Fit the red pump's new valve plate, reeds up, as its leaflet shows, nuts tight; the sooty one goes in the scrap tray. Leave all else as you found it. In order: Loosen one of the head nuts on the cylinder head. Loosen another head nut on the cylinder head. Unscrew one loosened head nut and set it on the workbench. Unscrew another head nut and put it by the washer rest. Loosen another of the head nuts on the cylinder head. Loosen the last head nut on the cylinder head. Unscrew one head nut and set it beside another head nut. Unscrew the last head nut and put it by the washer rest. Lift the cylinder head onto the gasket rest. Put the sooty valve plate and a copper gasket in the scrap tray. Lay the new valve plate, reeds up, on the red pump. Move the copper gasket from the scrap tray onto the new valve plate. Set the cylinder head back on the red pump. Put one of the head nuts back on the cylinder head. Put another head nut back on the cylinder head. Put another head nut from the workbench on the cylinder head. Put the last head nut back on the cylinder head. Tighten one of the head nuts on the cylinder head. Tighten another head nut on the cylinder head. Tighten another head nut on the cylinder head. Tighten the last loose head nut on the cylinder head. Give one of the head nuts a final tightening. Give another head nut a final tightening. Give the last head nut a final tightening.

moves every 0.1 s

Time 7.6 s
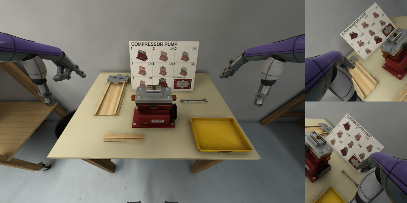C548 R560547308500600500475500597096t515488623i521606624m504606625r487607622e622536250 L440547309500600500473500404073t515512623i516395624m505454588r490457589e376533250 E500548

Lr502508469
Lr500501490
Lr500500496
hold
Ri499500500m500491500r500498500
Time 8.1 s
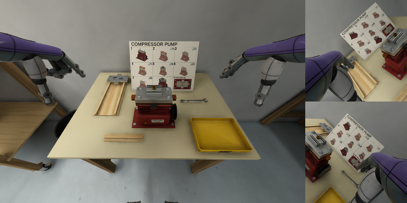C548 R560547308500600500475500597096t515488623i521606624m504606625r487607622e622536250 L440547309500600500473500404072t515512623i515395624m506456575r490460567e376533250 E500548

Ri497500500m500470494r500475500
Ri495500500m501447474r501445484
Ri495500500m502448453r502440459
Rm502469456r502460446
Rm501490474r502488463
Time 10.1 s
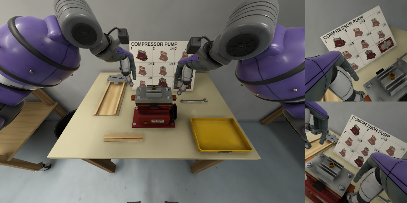C548 R522563325481598492487506599016t515523625i515564626m506544574r490540566e597552283 L481563337519598491485494401016t515477625i515436626m506457575r490460566e405546288 E500548

R496513501t500511500 L507514505t500489500
R499506499500500501500t500503499i501494499r500500499 L501507501500500499500t500497499i501506499m500500499
Rt501512496i502485495m500500498r500500497 Lt501488496i503515495m500500497r500500498
Rt500503500i500500499m500500501r501500500 Lt500497500i500500499m499500500r500499500
Rt500507499i500496499m500500499r501500500 Lt500493499i500504499m500500499r500500499
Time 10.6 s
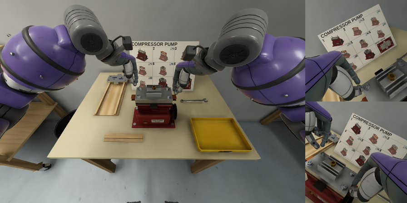C548 R521566326480598492487506599000t516535623i517555623m506544574r490540565e597554283 L482566338520598491485494401000t516465623i517445623m506457573r490460565e406549288 E500548

R500502499t501511497i502492497m500500497r500500498 L500503498t501489497i501508497m500500498r500500497
R498507496t499498501i499505502m500500501r500500501 L499508495501500500500t499502501i499495502m500500501r500500501
R497510495t499495502m500500502 L499511495t499505502
R498511497t499494502m500500502r500500502 L499511497t499506502m500500502r500500502
R499509495 L502508502
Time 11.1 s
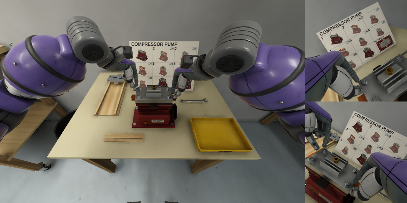C548 R521570324480598492487505599003t515533624i516560626m506544574r490540566e597556281 L482570337520598492485495401003t515467624i516440626m506456574r490460566e405551287 E500548

R498504489i500501500 L507504509
R494501488 L510501510
R491500492 L511500505
R486500495500499500500 L512500500
R482501497 L514501498t505496500
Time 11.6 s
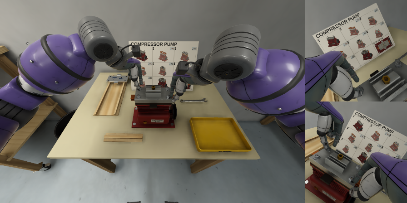C548 R518570321481598493489505599005t515533624i515563626m506544574r490540566e595557282 L487570339520598492485495401006t513469624i516440626m506456574r490460566e408551290 E500548

R480501505500493501500i501497499 L508503490500504500500
R479501518500485502500i501497499e493498506 L497502478500512500500t503497500
R481501520500484503500 L487500479501512499500t500499500
R493502512 L484500490500506499500t499500500
R510501507 L487501499t499501500
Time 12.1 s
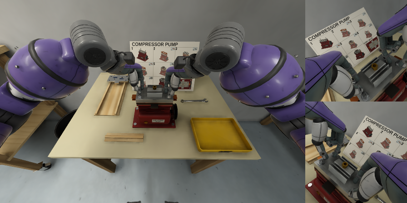C548 R515570327481598490474505596007t517529625i516560625m506544574r490540566e594557285 L487570332520598490471496404004t516466624i517437626m506456574r490460566e406552287 E500548

R516501506t499505499i499501500 L484502506t499501500i499502499
R513501498500495499500t496506499 L486502515500504501500
R507501485500487499500t497506499 L494502527500510502500
R501500481500487500500t499501500 L499501527500510502500i497498500
R495500487t500499500 L502501517i496493502
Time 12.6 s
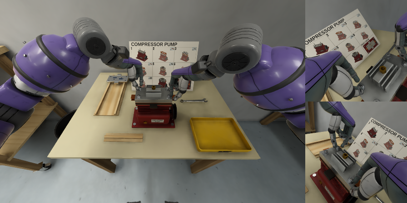C548 R520570322483598488461504592003t514535624i515561625m506544574r490540566e600556279 L486570339517598487458495409007t516471625i516441625m506456574r490460566e407552288 E500548

R489500492 L510501501
R483501491i500499500 L512502495t499494499i499499500
R478501499499493501500 L505503488501505500500t501492499
R473502511499485501500i501497500 L491502479501512499500t501494499e484499489
R475501515499484502500i500499500 L482499480500512499500t500499499
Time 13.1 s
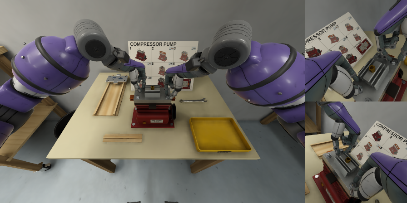C548 R514570324485598486452505587004t515533624i516561626m506544574r490540566e596556282 L487571333515598486449496414002t515465624i516440625m506456574r490460566e406552288 E500548

R490503511 L482499492t500501500
R509500511 L487500504500502501500i500502500
R514501511t499505499i500502500 L485501510i499504499
R514501502500502500500t496506499 L488501518500496501500
R514501486500506500500t496507499 L496501528500491501500
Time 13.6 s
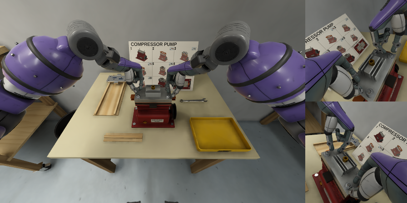C548 R518570326484598485450505586003t515533624i516560625m506544574r490540566e596556282 L485570334516597484446495416001t515467624i518445624m506457574r490460566e403552286 E500548

R505500479500506500500t499502500 L504500526500490501500
R490500483t500499500 L509499514i495491503
R478502497499503500500i500501501 L509502492500496500500i498494502
R473502510499505501500 L499503478501493501500i499498500
R478501515499504501500 L483500481501493500500
